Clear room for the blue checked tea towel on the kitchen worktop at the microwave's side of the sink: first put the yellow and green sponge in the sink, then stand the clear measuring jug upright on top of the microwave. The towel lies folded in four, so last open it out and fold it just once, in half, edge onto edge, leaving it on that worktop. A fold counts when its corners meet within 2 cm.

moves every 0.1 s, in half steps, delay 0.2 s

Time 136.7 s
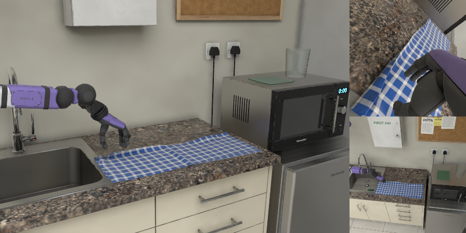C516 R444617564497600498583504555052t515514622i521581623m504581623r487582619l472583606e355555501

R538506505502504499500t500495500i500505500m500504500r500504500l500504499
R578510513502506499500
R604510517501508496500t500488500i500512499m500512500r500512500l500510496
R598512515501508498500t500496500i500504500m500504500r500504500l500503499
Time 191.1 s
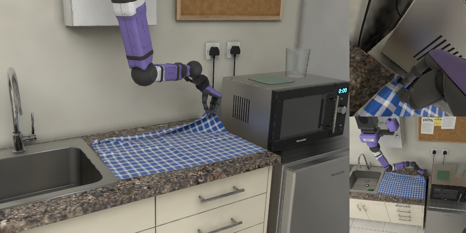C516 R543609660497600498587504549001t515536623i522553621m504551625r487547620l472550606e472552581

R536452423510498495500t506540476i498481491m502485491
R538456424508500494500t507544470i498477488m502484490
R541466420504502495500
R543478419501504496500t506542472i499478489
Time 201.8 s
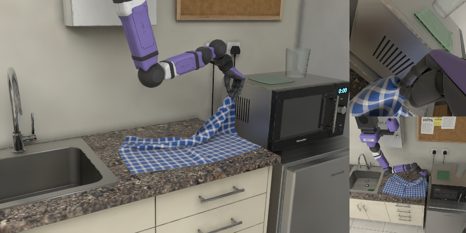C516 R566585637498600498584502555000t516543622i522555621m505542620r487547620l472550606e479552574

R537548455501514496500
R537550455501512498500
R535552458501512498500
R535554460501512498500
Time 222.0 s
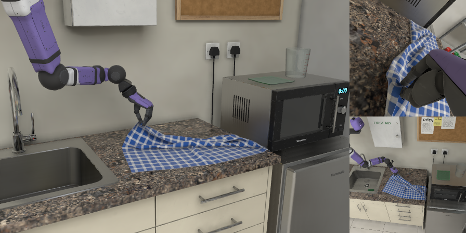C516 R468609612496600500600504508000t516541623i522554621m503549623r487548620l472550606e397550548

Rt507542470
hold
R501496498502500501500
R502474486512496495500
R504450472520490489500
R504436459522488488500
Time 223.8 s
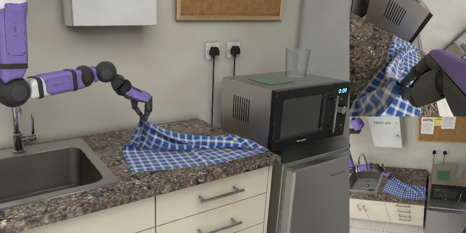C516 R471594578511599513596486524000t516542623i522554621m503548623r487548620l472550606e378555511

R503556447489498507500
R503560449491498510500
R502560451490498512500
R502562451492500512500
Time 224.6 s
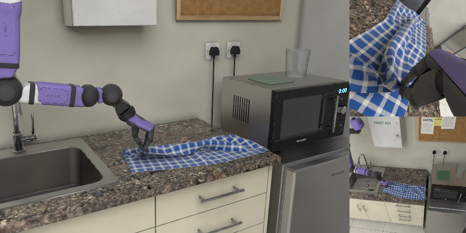C516 R472617556498600500596502527000t516542622i522554621m503548623r487548620l472550606e372554512

hold
R500500500
hold
hold
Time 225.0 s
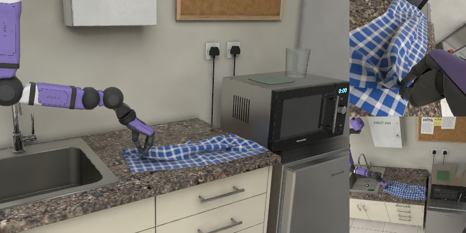C516 R473619554497600499596503526000t516542622i522554621m503548623r487548620l472550606e373554513

hold
R498498487
R495496474
R491496466
R493498469
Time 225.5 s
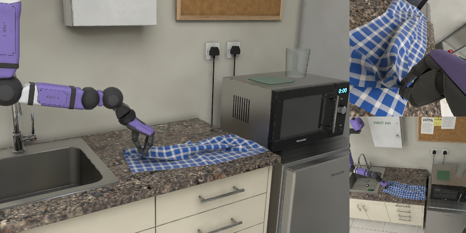C516 R472619553497600499596503526000t516542622i522554621m503548623r487548620l472550606e372554512

R495500469500498500500
R497502468500496500500
R499506468500494500500
R503508470500494500500
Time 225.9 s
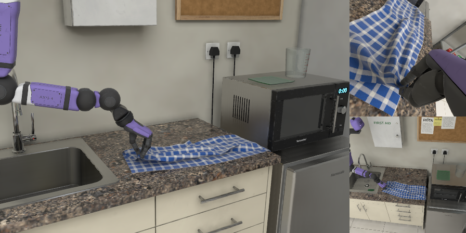C516 R471618546497600499596503527000t516542622i522554621m503548623r487548620l472550606e368554513

R505510468500492500500
R505510470500492500500
R504506480
hold
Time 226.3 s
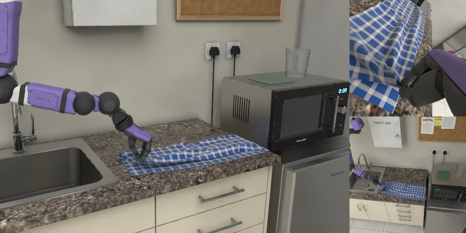C516 R471620540497600499595503532000t516542622i522554621m503548623r487548620l472550606e367554516

hold
hold
hold
hold
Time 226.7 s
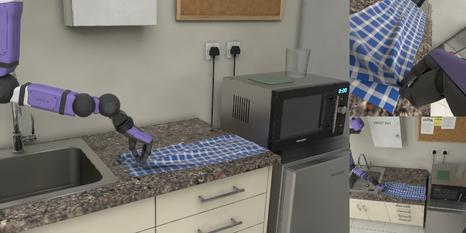C516 R472621538497600499594503533000t516542622i522554621m503548623r487548620l472550606e367554517

hold
R502510501500498500500
R506522502
R510526501500496500500
R510526501
R510524501500496500500
R506524502
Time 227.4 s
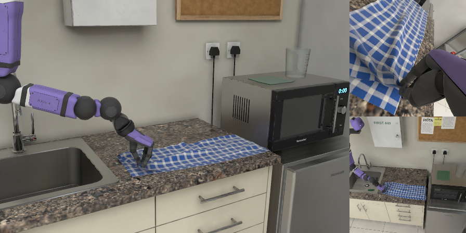C516 R473624539497600499594503535000t516542622i522554621m503548623r487548620l472550606e369554518

R504516501
R502506501
hold
hold
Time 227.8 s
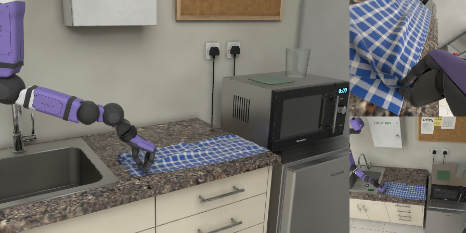C516 R474629539497600499593504536000t516542622i522554621m503548623r487548620l472550606e372555518

R498500499t506541472m502487493l501499500
R496500499t504533480i498481492m502491495r500502500l501500500
R492500498t501509494i499497499m501505499r500510501l499510502
R491500495t499500499i499500500m500505499r500509501l499508502
R489500495t499490499i500509502m499513500r500511500l500512501
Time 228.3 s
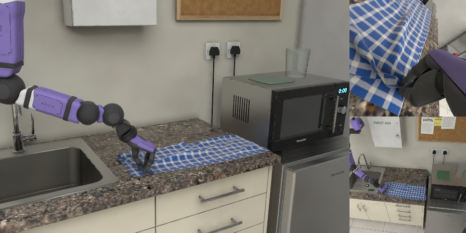C516 R474629539497600499593503536000t516542623i522554621m504549623r487548620l473549606e372555518

R487500496t499495500i500505501m500507500r500503499l501503500
R489502497t499488500i500511502m500513500r500510500l501507500
R490498497t500496501i500503501m500504500r500504499
R495482496t500490500i500510500m500510500r500511499l499512500
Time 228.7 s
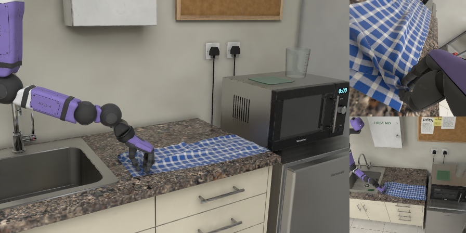C516 R472628538497600499593503536009t515536622i521560622m504559623r487559620l472561608e370554518

R494464498t500497500i500502500m500502500r500503499l500505500
R501450498t500490500i500510500m500510500r500511500l501509500
R504444501t500489500i500511499m500511500r500511500l501509499
R504460501l500509499
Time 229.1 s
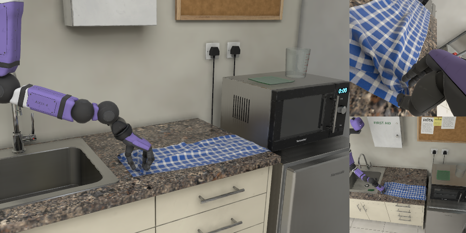C516 R470625537497600499593503536026t515527622i521568623m504568623r487568619l472570608e367554518

Ri500505500l499507499
hold
hold
hold
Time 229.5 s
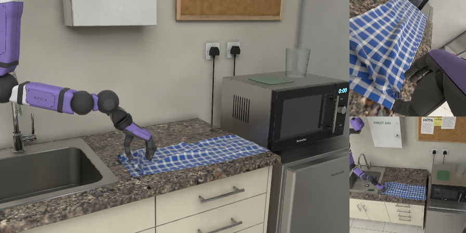C516 R471617537497600499593503536047t515517622i521579623m504579623r487579619l473579607e367554518

hold
R509512498501488498500t501504500i500501500m500499500r501499500l500499500
R517522499503476497500t501512498i500497499m500497499r501498500l500497500
R523528499504470495500t500502500i500498500m500497500r500498500
R519530499504470495500t500499500i500499500m500499500r500497500l500497501
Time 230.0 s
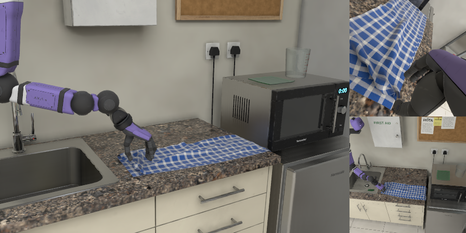C516 R471618537497600499592503539047t515517622i521579623m504579623r487579619l472581607e368554519

R520530498504470495500t500506499i500496500m500497500
R518526497503474497500t500499500i500498500m500498500
R513516498502484499500t500507499i500495500m500498500
Rt500495501i500501500
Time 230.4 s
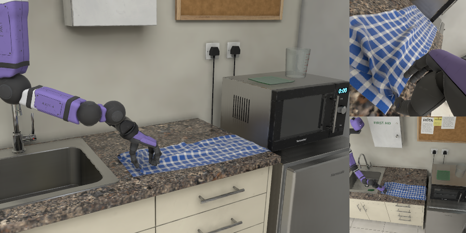C516 R475624537501600500582499557040t515522621i521577623m504576623r488576619l472578607e377555520

R500500500500498500500i500501500
Rm500501500
R500500500
R500502500
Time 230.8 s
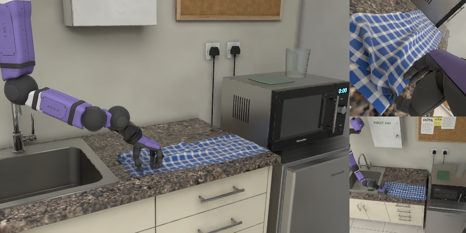C516 R477626537502600501577498563037t515522622i521575623m504575623r488576619l472577607e382555519

R499510504
R498518506
R498522506
R499522502
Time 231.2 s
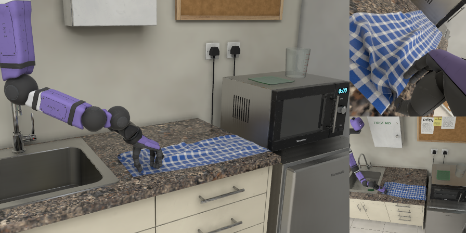C516 R477627537502600501577498564040t515520622i521575623m504576623r488576619l472577607e382555519

R500514500
hold
hold
Rt499500500
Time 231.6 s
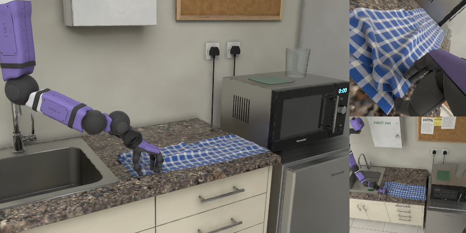C516 R477631537502600501577498564040t516520622i521575623m504575623r488576619l472577607e382555519

hold
R498506499m500499500
hold
R498506499
hold
Rm500500501
Rt499501501
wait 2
R498504499t499498501i500502500m500503500r500503500l500503499
R496504499502504501500
R494504498502508501500t499496500i500503500m500505500r500503500l500504499
R490504497500508500500t499494500i500504500m500506500r500503500l500503499
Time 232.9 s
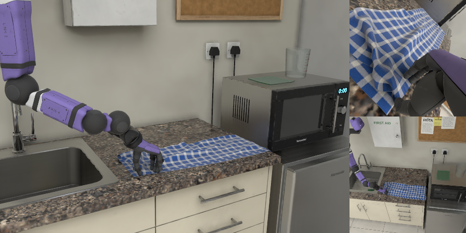C516 R477631537502600501577498564041t515520622i521576623m504576623r488577619l472578607e382555519

R490504499500508500500t499493500i500503500
R490504499500508500500t500490500i500504500m500506499r500504500l500503499
R492504500500510500500t500491500
R490502499500510500500t501490500i500505500m500507500r500505500l500504499
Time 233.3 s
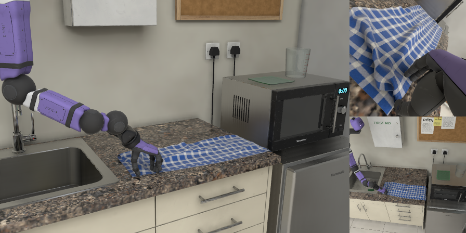C516 R476631537501600501581498559050t514516622i521580623m504581623r488580619l472582606e380555519

R490502499500508500500t501490499i500505500m500508500r500506500l500505499
R490502497500508500500t501490499i500506500m500508500l500505499
R492502500500510500500m500506500
Rt501500500i500498500m500501500r500499500l500499500
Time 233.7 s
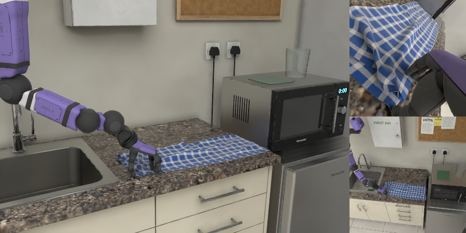C516 R474631537502600501584498554067t514505622i521586623m504589622r488586619l472587605e376555520

Rt501521500i499488500m500492500r500495500l500495501
Rt500502501i500501500m500496501r500501500l500501500
R498502499t500502501i500504500
Rt500509500i500494500m500496500r500495500l500496501
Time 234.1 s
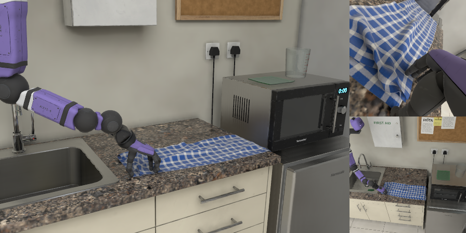C516 R474631537502600501586498551060t515509622i521582623m504588622r488585619l472585605e374555520

Rt501523497i500483499m500492499
Rt501521497i500484499
Rt501510498i500493499m500494499r500495500l501495501
Rt500498500i500497500m500495500r500493500l501493501
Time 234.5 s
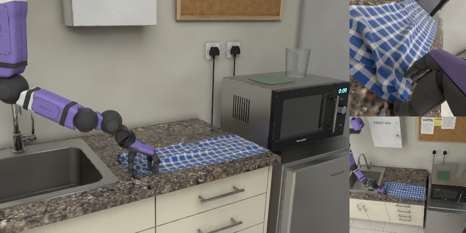C516 R474631537502600501586498551042t516522621i521575623m504583623r488581619l472583606e374555520

Rt499493501i500499500m500497500
Rt499493501m500497500r500494500l500495501
Rt499497501i500498500m500495500r500493500l500494501
Rt500498501
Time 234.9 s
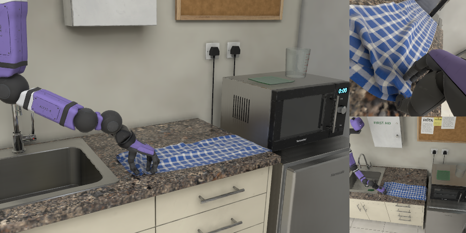C516 R474631537502600501586498551036t516524621i521571623m504579622r488574619l473576607e374555520

Ri500499500l500496500
Ri500499500m500497500r500498500l500497500
Rr500498500
Rt500498500l500498500
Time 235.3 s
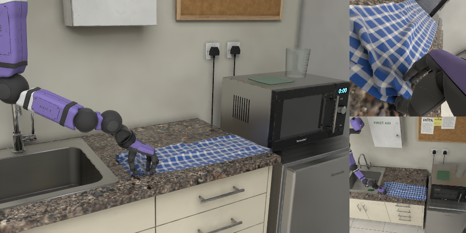C516 R474631537502600501586498551035t515523621i521569623m504576622r488568619l473570608e374555520

Rm500498500
Rr500499500
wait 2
R498488499t500499501
R498476499
R497466503500502500500t500496501i500505501m500503501r500505501l499505500
R495468511500506500500t500498500i500506500m500503500r500508500l500508500
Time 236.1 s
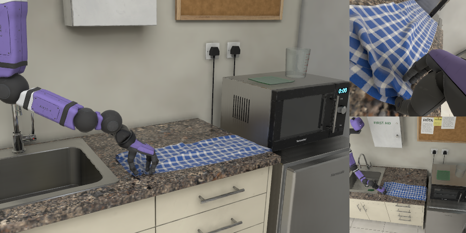C516 R473630537502600501586498551035t515521621i521569623m504574622r488566619l473568608e374555520

R485472523499512502500t500491500i500515500m500511500r500516500l500515498
R479476527497518503500t500491500l501513498
R483484522497514503500t500493500r500511500l500510498
R493494508m500503500
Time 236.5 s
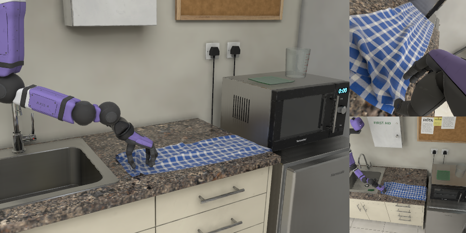C516 R472624539501600501588498547044t515517622i521576623m504578623r488574620l472576607e370554520

hold
hold
R502482501t500498500i500502500m500502500r500502500l500502499
R506462500t500497500i500504500m500503500r500504500l500503499
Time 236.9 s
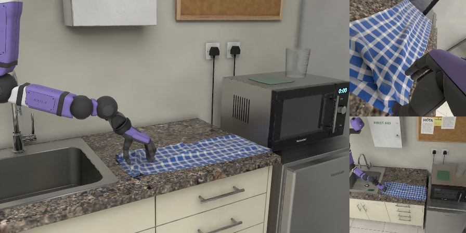C516 R470622541500600500591500541059t515510622i521584623m504585623r488585620l472586605e366554518

R508452500t500497500i500503500
R509458498
R504474499
hold
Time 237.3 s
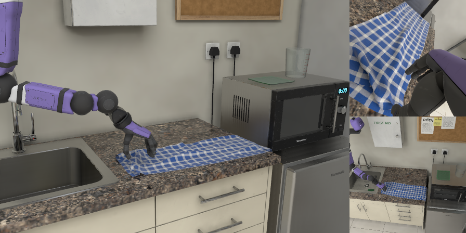C516 R471616542500600500591500541064t515508622i521588623m504587623r488588620l472588605e366554518

hold
R500500500
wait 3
R501498502
hold
hold
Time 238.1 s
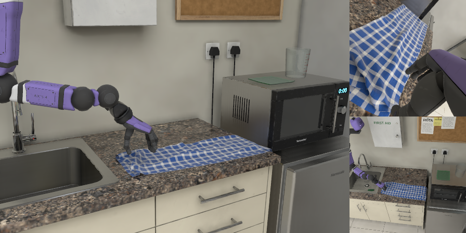C516 R471612541500600500591500541065t515507622i521588623m504588623r488589620l472589604e366554518

hold
R485512516499500502500t500504500i500497500m500496500r500497500l500497501
R469524533499498504500t500506500i500498500m500498500r500494500l500495501
R458532544498496506500t501520498i500491501m500494500l500496501
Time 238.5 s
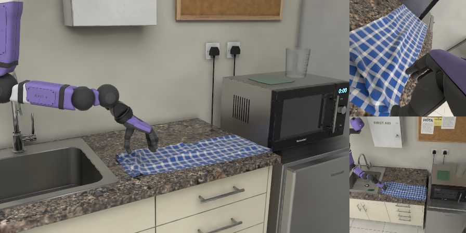C516 R471612542500600500591500541065t515507622i521588623m504588623r488589620l472589604e367554518

R460530542t500505500i500495500m500495500r500495500l500495501
R460530542497498503500t500504500i500492500m500495500r500496500l500494502
R461528540497498503500t499501500m500492500r500492500
R463528541496498505500t500504500m500495500r500495500l500493501
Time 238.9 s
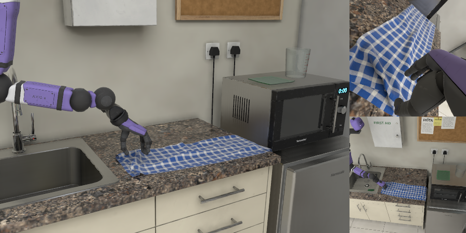C516 R464618549497600499590503543046t516521621i521581624m504583623r488583620l472584606e363553514

R463528539499498504500t500504500i500495499m500495500r500494500l500496501
R477518527499498502500t500498500m500496500r500496500l500497500
Rt499500500
Rt500507499i500496500l500499500
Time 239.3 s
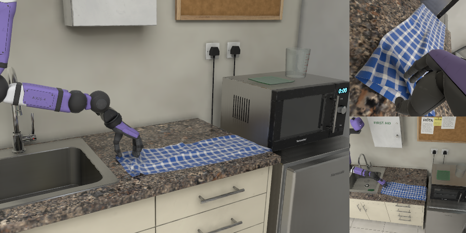C516 R457623558494600497590506544039t515522622i521576623m504576623r488576620l472576607e364552507

Rt502522494i500489499m500496499
R500502500t501505499i500499500m500498500
R500516500t500494501i500503500m500500501
R500530500t499488503m500502501
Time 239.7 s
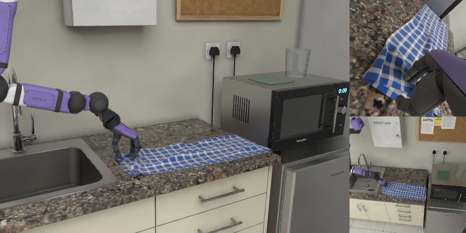C516 R455624559494600497589507544027t515529621i521569623m504572623r488573620l472575607e364552507

R500534500
R500528500
R500516500
hold
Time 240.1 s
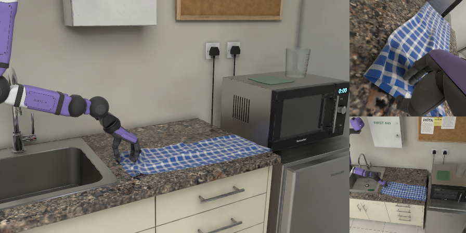C516 R455629559494600497589507544033t515524622i521571623m504572623r488573620l472574607e365553507

hold
R489504488
R484502476
R478502468m500502500
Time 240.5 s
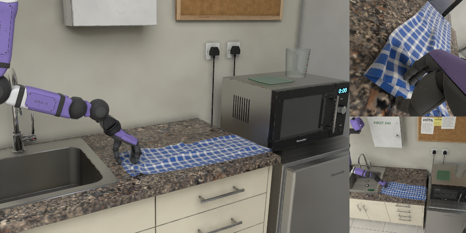C516 R456630559495600497589506544033t515523622i521572623m504570622r488573620l472574607e366553508

R480502469
R480504469m500501500
R480502469
R480502471m500500501
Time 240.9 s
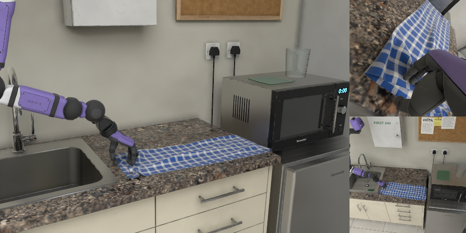C516 R453630554495600497589506544034t515523622i521572623m504573623r488573620l472574607e361552507

R481502471
R487502481
R492504491m500499500
Rm500498500
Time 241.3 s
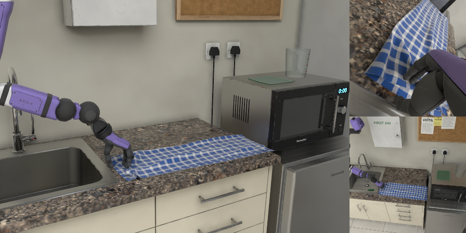C516 R450630549495600497589506544035t515523622i521572623m504574623r488573620l472574607e355550509

hold
hold
hold
Rm499499500
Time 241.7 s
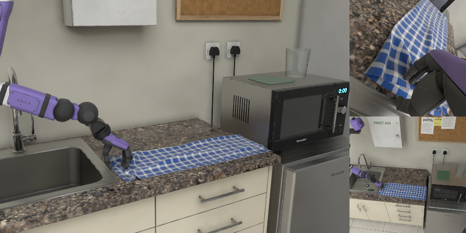C516 R449630548495600497589506544034t515523622i521572623m504572623r488573620l472574607e354550509

hold
R492504493
R481504486m500499500
R479502485
R486502492
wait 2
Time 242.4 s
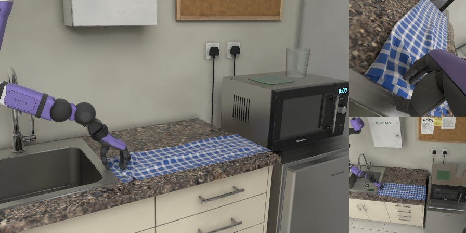C516 R447630546495600497589506544034t515523622i521572623m503572623r488573620l472574607e352549510

R497480497
R499458498m501499500
R504448495m501500500
R510454486t500499500i500501500m500502500
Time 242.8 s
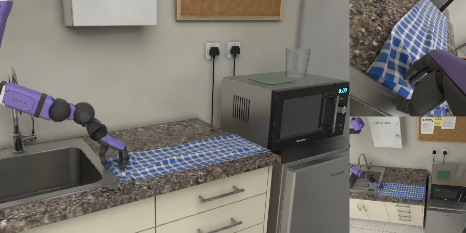C516 R446629545494600497589507544034t515523622i521572623m504572623r488573620l472574607e351549510

R521470466
R533484447502502501500i500502500r500501500l501501500
R540494435t500499500m500501500
R542498429500504500500t500499500m500501500r500502500l500502500
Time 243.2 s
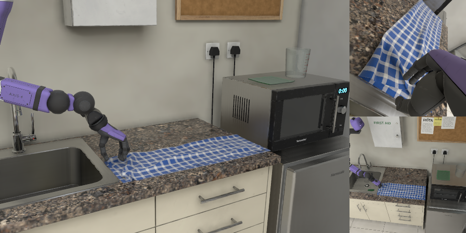C516 R448620542494600497589507544035t515522622i521572623m504573623r488573620l472574607e349548515

R543500427
R543498427t500498500i500501500m500502500r500502500l500502500
R543498427500502500500m500501500l500501500
R539498432
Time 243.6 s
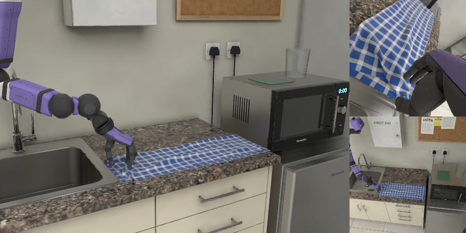C516 R456619528494600497590507543037t515522622i521574623m504574623r488575620l472576607e358551527

R525500457499502502500
R510500482
hold
hold
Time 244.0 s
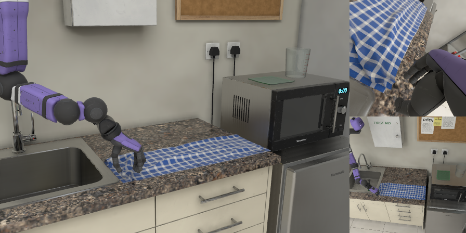C516 R464619515494600497591507541040t515520622i521575623m504575623r488576620l473577607e371554527

R494516507489498497500
R483534507479498494500
R470546510473498492500
R474540503471498491500
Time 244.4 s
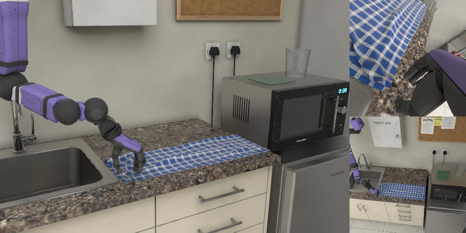C516 R464620515494600494591507541040t515520622i521575623m504575623r488576620l473577607e369554527

R481526501479498494500
hold
hold
hold
